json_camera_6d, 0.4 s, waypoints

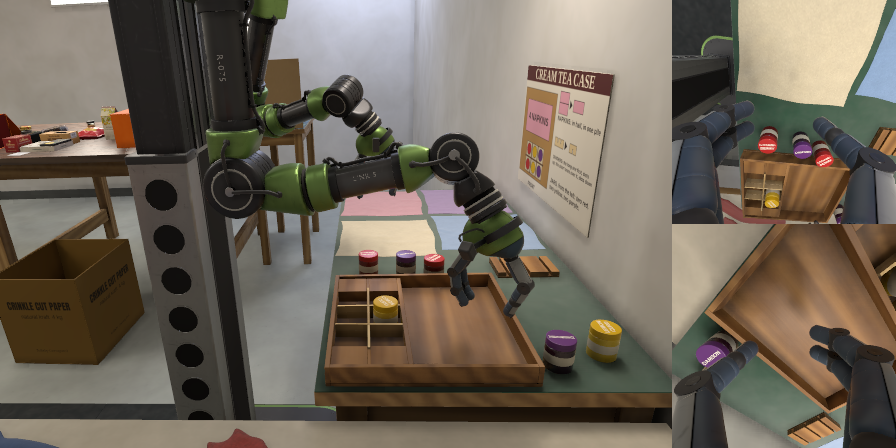R 244 124 746, 4 93 36, -76 -20 62, 54, tips 0 -36 145, 12 35 147, -12 35 146. L 96 -81 1117, 4 93 35, 100 -3 -4, 61, tips 0 40 145, 12 -39 146, -12 -39 146. Base. Camera 487, -5 -93 -35
{"right": {"position": [0.244, 0.124, 0.746], "rotation": [-0.647, 0.299, -0.701, -0.761, -0.200, 0.617], "gripper": 0.054, "thumb": [0.000, -0.036, 0.145], "index": [0.012, 0.035, 0.147], "middle": [-0.012, 0.035, 0.146]}, "left": {"position": [0.096, -0.081, 1.117], "rotation": [0.022, -0.354, 0.935, 0.999, -0.034, -0.036], "gripper": 0.061, "thumb": [0.000, 0.040, 0.145], "index": [0.012, -0.039, 0.146], "middle": [-0.012, -0.039, 0.146]}, "base": [0.000, 0.000, 0.000]}

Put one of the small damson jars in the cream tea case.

{"right": {"position": [0.347, 0.144, 0.703], "rotation": [-0.647, 0.299, -0.701, -0.761, -0.196, 0.619], "gripper": 0.054, "thumb": [0.000, -0.036, 0.145], "index": [0.012, 0.035, 0.147], "middle": [-0.012, 0.035, 0.147]}, "left": {"position": [0.096, -0.081, 1.118], "rotation": [0.022, -0.353, 0.935, 0.999, -0.034, -0.036], "gripper": 0.061, "thumb": [0.000, 0.040, 0.145], "index": [0.012, -0.039, 0.146], "middle": [-0.012, -0.039, 0.146]}, "base": [0.000, 0.000, 0.000]}
